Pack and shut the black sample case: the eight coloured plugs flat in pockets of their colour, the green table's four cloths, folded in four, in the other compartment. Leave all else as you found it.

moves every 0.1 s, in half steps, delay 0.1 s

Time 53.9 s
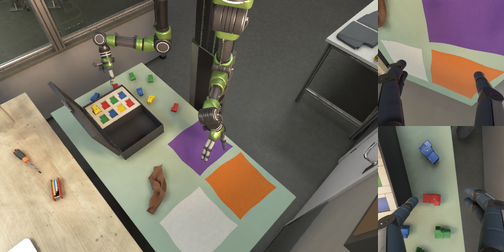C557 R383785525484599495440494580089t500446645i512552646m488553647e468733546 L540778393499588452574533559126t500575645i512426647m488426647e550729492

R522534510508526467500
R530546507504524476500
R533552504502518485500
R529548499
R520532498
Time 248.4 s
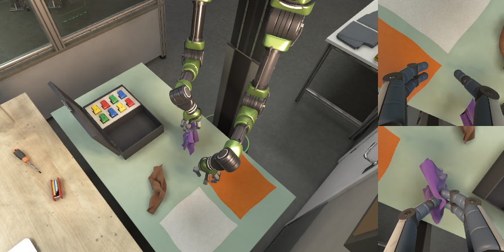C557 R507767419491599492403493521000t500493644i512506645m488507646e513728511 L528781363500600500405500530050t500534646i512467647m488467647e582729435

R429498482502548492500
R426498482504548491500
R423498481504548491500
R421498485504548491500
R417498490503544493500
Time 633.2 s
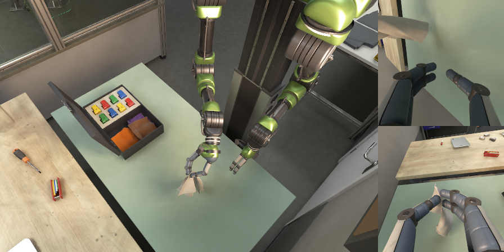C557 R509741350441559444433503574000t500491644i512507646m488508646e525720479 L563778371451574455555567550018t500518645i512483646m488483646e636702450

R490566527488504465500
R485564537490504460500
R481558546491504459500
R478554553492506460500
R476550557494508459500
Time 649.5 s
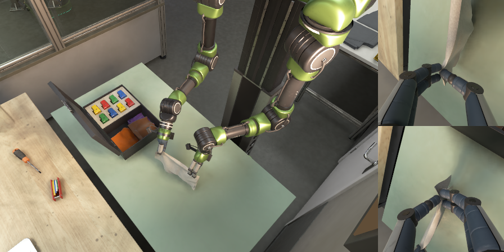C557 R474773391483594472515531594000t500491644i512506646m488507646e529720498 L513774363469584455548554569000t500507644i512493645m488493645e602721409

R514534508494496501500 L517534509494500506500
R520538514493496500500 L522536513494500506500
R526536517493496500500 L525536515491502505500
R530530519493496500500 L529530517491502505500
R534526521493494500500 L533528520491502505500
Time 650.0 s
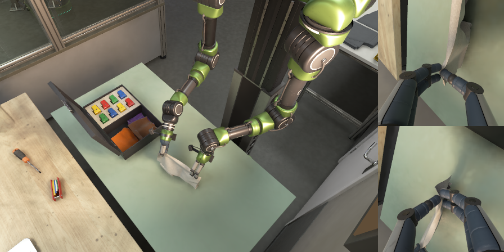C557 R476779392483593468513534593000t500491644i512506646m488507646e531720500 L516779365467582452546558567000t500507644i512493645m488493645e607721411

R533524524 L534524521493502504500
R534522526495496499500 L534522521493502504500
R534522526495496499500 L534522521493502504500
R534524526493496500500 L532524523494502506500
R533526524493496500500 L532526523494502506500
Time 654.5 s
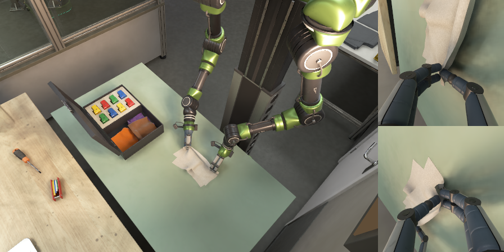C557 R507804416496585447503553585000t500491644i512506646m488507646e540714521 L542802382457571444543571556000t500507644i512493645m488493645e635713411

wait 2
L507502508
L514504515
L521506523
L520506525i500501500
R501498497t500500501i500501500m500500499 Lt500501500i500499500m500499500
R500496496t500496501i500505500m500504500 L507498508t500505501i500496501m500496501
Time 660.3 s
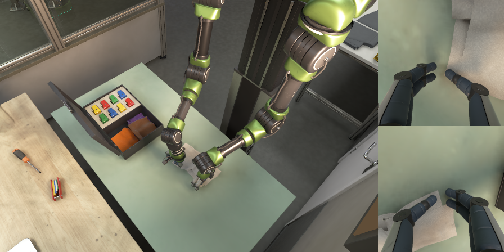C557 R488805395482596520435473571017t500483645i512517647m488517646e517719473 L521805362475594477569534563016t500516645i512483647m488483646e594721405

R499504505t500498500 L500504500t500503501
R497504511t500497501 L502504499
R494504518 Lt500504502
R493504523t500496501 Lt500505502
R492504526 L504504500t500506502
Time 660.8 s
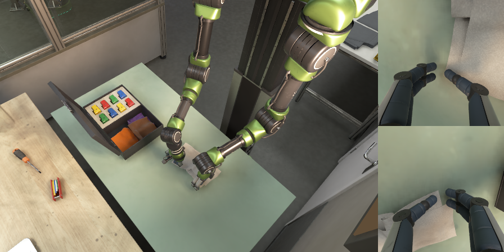C557 R488805397482596520435473571016t500484645i512517647m488517646e518720473 L521805362475594477569534563015t500515644i512483647m488483646e594721405

R492504528 L505504497
R490504530t500496502 Lt500507502
R489504532 L506504499
R489504532 L506504499t500507502
R491506531 L506504499t500508502
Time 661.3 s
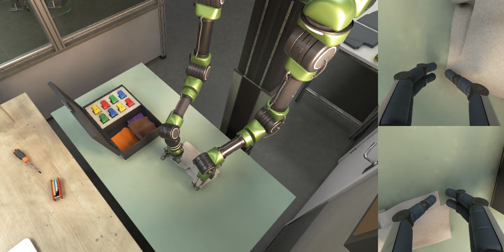C557 R485805401482596520435473571018t500482645i512517647m488517646e519720477 L521805361474594477569534563016t500516645i512483647m488483646e594721405

R490506530 L506504499t500508503
R490506527
R494506520 Lt500508503
hold
R501506509
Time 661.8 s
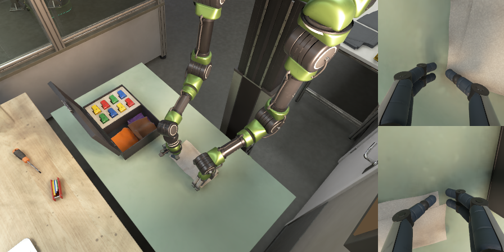C557 R484805406482596519435474571018t500482645i512517647m488517646e520721480 L522805361474594477569535563017t500517645i512483647m488483646e595721405

Lt500508502
hold
Rt500497502 L505506501
R501502506 L505500501
R504494507499500498500 L507486500498500501500t500509502
R507482508498500497500 L511468503496500505500
R513468506493500492500t500497501 L515446505492500507500
R524460502490500492500t500497499i500502500m500502500 L524430509488500512500t500498500
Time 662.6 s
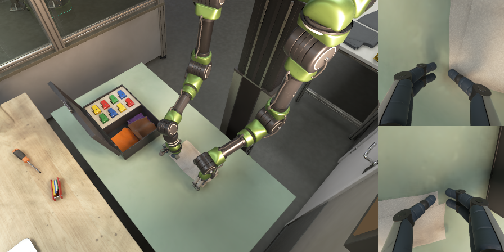C557 R484804406483597519435474571020t500480647i512517647m488517646e520721481 L522803361474594476569535563024t500524647i512483647m488483646e596721406

R538464498489500490500t500500498 L535426512486500515500t500494499
R553472496489500490500t500499499i500504500m500504500 L546430514484500517500t500493498
R565480491489500490500 L554438516484500517500
R568484489489500490500t500497500i500504500m500504500 L561446519486500515500
R572488487490500492500 L566454521488500514500t500499500
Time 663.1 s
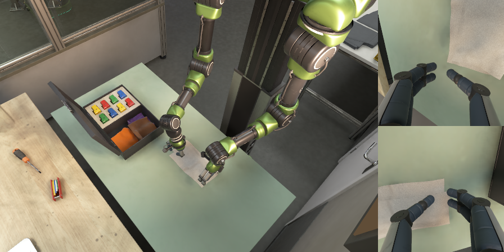C557 R492798405489599512433483573025t500478646i512520647m488520646e523721487 L529789363465588468565547559019t500519646i512483647m488483646e610720414

R568492489490500492500t500496500i500504500m500505500 L572462522487500513500
R567494490492500491500 L576468524487500513500
R560496492493500492500t500496500i500505500m500505500 L578474525487500513500
R557500494494500494500m500503500 L579478527488500512500
R552502494494500494500t500496500i500504500m500504500 L579484527490500511500
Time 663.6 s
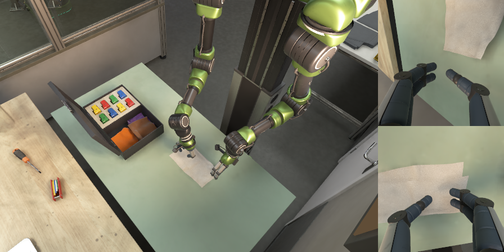C557 R506796402495600506433492574037t500473646i512526647m488527646e525721492 L545781367456581460560559554018t500518646i512483647m488483646e630713430

R548504494495500496500i500503500 L581488526490500511500
R550506493495500496500t500496500i500504500m500504500 L575492523492500510500
R554510493495500496500 L564494520492500507500
R555512495495500496500t500496500i500504500m500504500 L544498515494500506500
R550514493495500496500 L525498511
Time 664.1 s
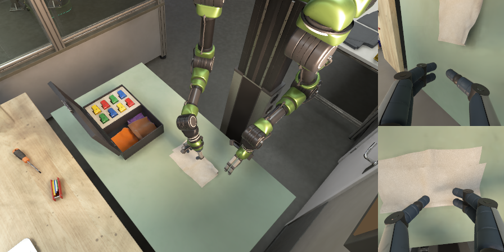C557 R516797401497600503433496574046t500468646i512531647m488531646e525721494 L558779371451576456556566551018t500518646i512483647m488483646e637705443

R537512496
R522508498498500497500
Rt500499500
hold
hold
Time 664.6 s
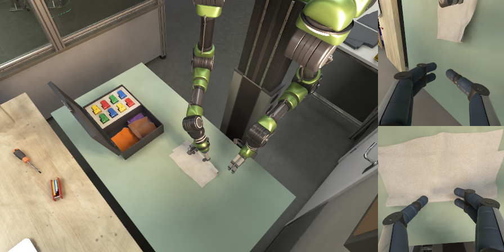C557 R523799400500600501432499574051t500466646i512533647m488534646e525721494 L561778372450574455555567550018t500518646i512483647m488483646e638702447

R498514504
R497526507
R497534507
R496530505 L500500500
R498524504
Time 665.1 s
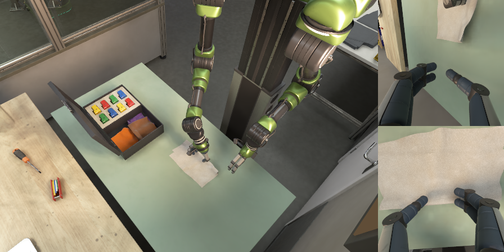C557 R523803401500600501433499574051t500465646i512533647m488534646e525721494 L562778372450574455555567550018t500518646i512483647m488483646e638702447

R498518501
R500512500
R500510500
hold
R501504502
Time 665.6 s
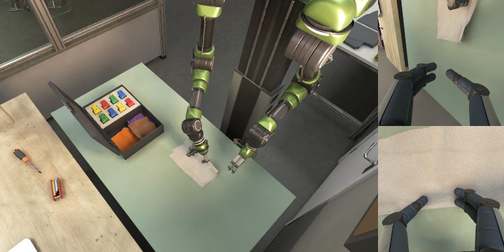C557 R522806401500600501433499574051t500465646i512534647m488534646e525721493 L562778372450574455555567550018t500518646i512483647m488483646e638702447

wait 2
Rt500503500i500498500m500498500
Rt500509498i500493499m500494499
Rt500514497i500489498m500490499
Rt500513497i500489498m500490498
Rt500510498i500490499m500491499
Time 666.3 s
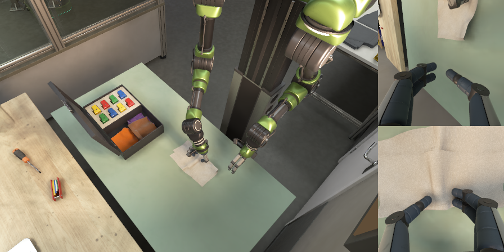C557 R522806401500600501433499574034t500476644i512527645m488527645e525721493 L562779372450574455555567550018t500518646i512483647m488483646e638702447

Rt500504500i500494500
Ri500498500m500498500
Rt500496502i500502501m500502501
Rt500492503i500505502m500505502
Rt500491502i500506502m500506502
Rt500491502i500506502
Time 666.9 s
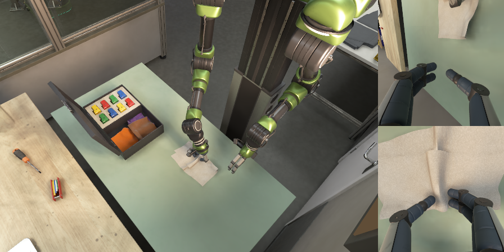C557 R522806401500600501433499574026t500479644i512522645m488522645e525721493 L562778372450574455555567550018t500518646i512483647m488483646e638702447

Rt500493501i500505501m500504501
Rt500494501
Ri500504500
Rt500502500i500498500m500498500
Rt500509498i500492498m500493498
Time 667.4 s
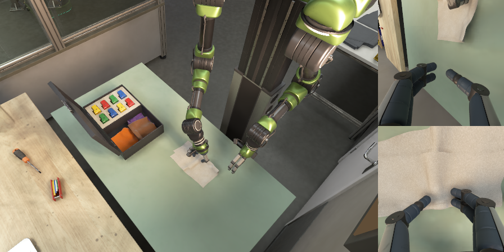C557 R522806401500600501433499574039t500471645i512527647m488527647e525721493 L562779372450574455555567550018t500518646i512483647m488483646e638702447

Rt500515496i500488497m500489497
Rt500515496i500488497m500489497
Rt500508498i500493499m500493499
Rt500501501m500497501
Ri500500501m500500501
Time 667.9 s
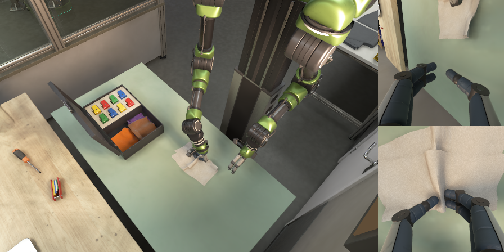C557 R522806401500600501433499574011t500486642i512514644m488515644e525721493 L561778372450574455555567550018t500518646i512483647m488483646e638702447

Rt500495502i500503501m500503501
Rt500493503i500506502m500506502
Rt500492503i500507502m500507502
Rt500493502m500506501
Rt500493502m500505501
Rt500501500i500499500m500499500
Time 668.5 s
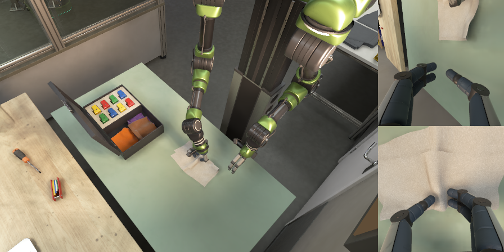C557 R522806401500600501433499574025t500479645i512521646m488521646e525721493 L562778372450574455555567550018t500518646i512483647m488483646e638702447

Rt500506499i500495499m500494499
Rt500512496i500491497m500490497
R499502503t500513495i500490497m500490497
Rt500507498i500495499m500494499
Rt500500501i500499501m500499501
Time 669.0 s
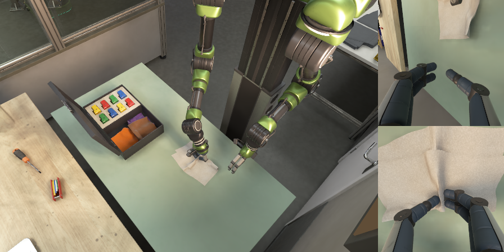C557 R522806401500600501432499574005t500490641i512512644m488512644e525721493 L561779372450574455555567550018t500518646i512483647m488483646e638702447

Rt500497502i500501501
Rt500497502i500501501
Rt500497502i500501501m500501501
Rt500497502i500502501m500502501
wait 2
R500496500
R500492500t500497501i500502501m500502501
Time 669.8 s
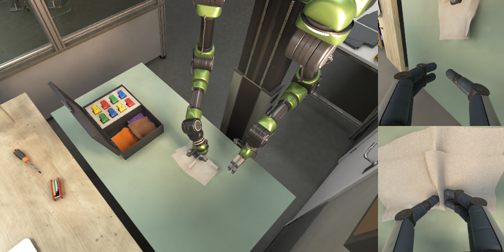C557 R522806401500600501433499574010t500487644i512514646m488514646e525721493 L562779372450574455555567550018t500518646i512483647m488483646e638702447

R499486498t500491501i500508501m500508501
R495484496t500494501i500505501m500505501
R488484488t500488500i500511500m500512500
R481488484t500496500i500503500m500503500
R477494477t500492500i500508500m500508500
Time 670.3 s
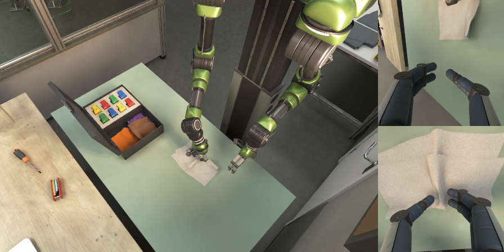C557 R521803399500600501432499574031t500475645i512524647m488524647e525721492 L562778372450574455555567550018t500518646i512483647m488483646e638702447

R477502477
R481510481
R487514487t500498500
R494514494
R499514498
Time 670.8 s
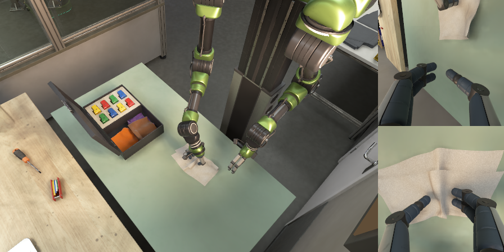C557 R517805396500600501433499574041t500470646i512529647m488529647e524721488 L561779372450574455555567550018t500518646i512483647m488483646e638702447

R500510500
hold
R501504502
Rt500499500
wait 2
Rt500502500i500498500m500498500
Rt500508499i500494499m500494499
Rt500512497i500490498m500490498
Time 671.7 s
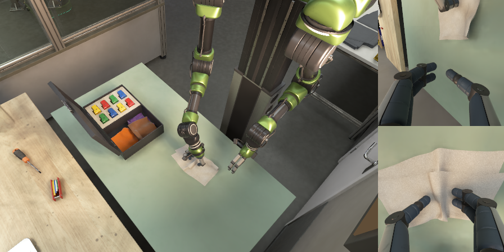C557 R517806396500600501433499574040t500471645i512528647m488528647e524721487 L562779372450574455555567550018t500518646i512483647m488483646e638702447

Rt500512497i500490498m500490498
Rt500508498i500492499m500492499
Rt500503500i500496500m500496500
Rt500500501i500499500m500499500
Rt500496502i500503501m500502501
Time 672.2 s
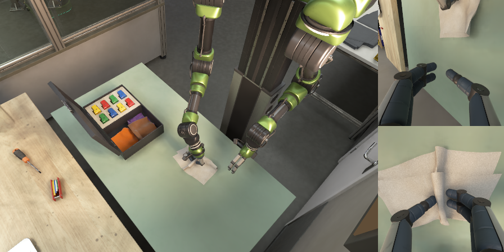C557 R517806396500600501432499574017t500484643i512517645m488517645e524721487 L561778372450574455555567550018t500518646i512483647m488483646e638702447

Rt500495502m500503501
Rt500495502i500503502m500504502
Rt500499501i500501501m500501501
Rt500505499i500496499m500496499
Rt500510497i500492498m500492498
Rt500510497m500492498
R498500501t500509497i500492498m500492498
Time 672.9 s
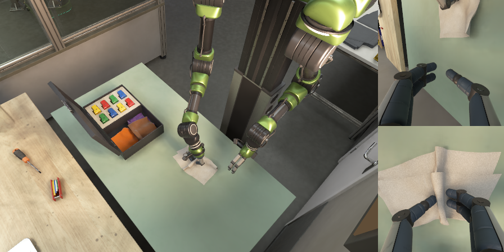C557 R517806396500600501433499574010t500487643i512515645m488515645e524721487 L562779372450574455555567550018t500518646i512483647m488483646e638702447

hold
Rt500501500i500498500m500498500
Rt500498502i500501501m500501501
Rt500496503i500502502m500502502
Ri500502501
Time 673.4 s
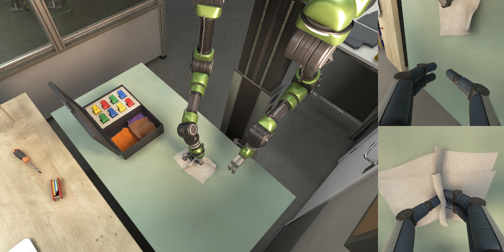C557 R517806396500600501433499574001t500492642i512510644m488510644e524721487 L561779372450574455555567550018t500518646i512483647m488483646e638702447

Ri500502501
Rt500498501m500501501
R501500502t500499501i500500501
Rt500501500i500499500m500499500
Rt500502500i500498500m500498500
Rt500502499m500498499
Rt500502499i500498499
Ri500498500m500498500
hold
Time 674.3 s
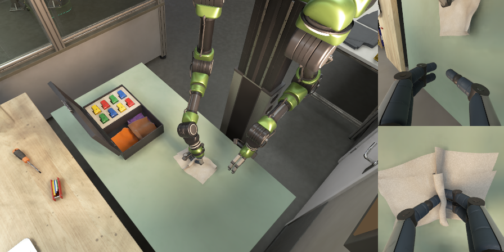C557 R517806396500600501433499574002t500491643i512511645m488510645e524721487 L561779372450574455555567550018t500518646i512483647m488483646e638702447

hold
Rt500501500
R500496500
R500488500t500502500
R500478500i500499500
R501466502
R501460502i500498499m500498499
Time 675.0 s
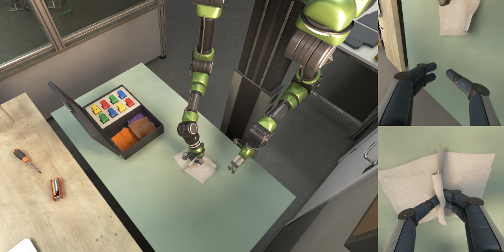C557 R517804396500600501433499574000t500492644i512510646m488509646e524721488 L561779372450574455555567550018t500518646i512483647m488483646e638702447

R501454502
R500454500
R498452501t500502500
R497452499
R497452499
